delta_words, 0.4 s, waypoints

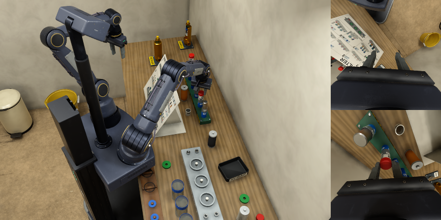R 189 1267 1329, 7 98 20, -94 0 34, 33. L -274 1022 1380, 0 100 0, -83 0 56, 56. Base. Camera 1416, -1 73 68, 100 2 0

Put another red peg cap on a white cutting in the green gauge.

R up 2 open 22 L right 0 B500500500
